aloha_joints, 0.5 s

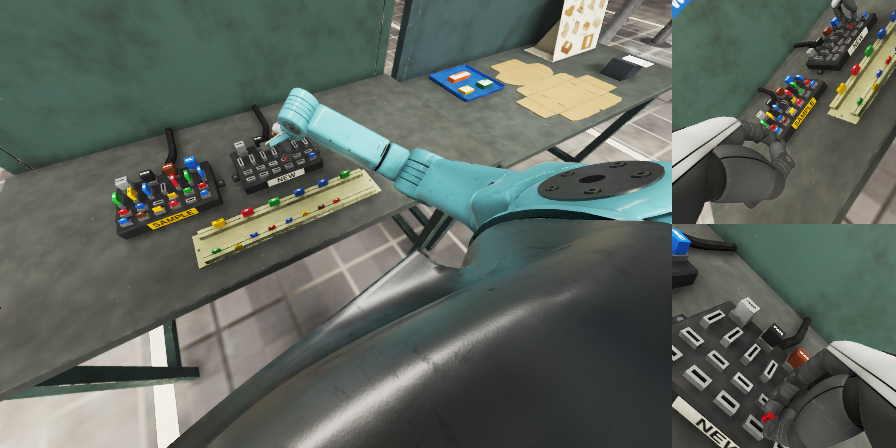R joints 49 29 -37 88 21 -77 41, 615 -247 81, 6 -1 -100, 99 -16 6, 1, tips 15 38 124, 24 54 126, 6 54 126. L joints 78 93 -61 139 84 -63 25, 365 303 238, 0 0 -100, -91 42 0, 0, tips 33 -78 95, 29 -110 121, 6 -40 64. Torso joints 346. Base. Camera 111 -42 528, 43 -33 -84, -61 -80 0
[1.361, 1.622, -1.064, 2.432, 1.474, -1.095, 0.437, 0.00, 0.033, -0.078, 0.095, 0.029, -0.110, 0.121, 0.006, -0.040, 0.064, 0.852, 0.509, -0.653, 1.533, 0.363, -1.336, 0.708, 0.01, 0.015, 0.038, 0.124, 0.024, 0.054, 0.126, 0.006, 0.054, 0.126, 0.346, 0.000, 0.000, 0.000]

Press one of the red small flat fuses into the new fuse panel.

[1.361, 1.623, -1.064, 2.432, 1.475, -1.094, 0.436, 0.00, 0.033, -0.078, 0.095, 0.029, -0.109, 0.121, 0.005, -0.040, 0.064, 0.839, 0.496, -0.659, 1.502, 0.340, -1.291, 0.713, 0.00, 0.016, 0.052, 0.119, 0.023, 0.048, 0.123, 0.005, 0.047, 0.123, 0.346, 0.000, 0.000, 0.000]
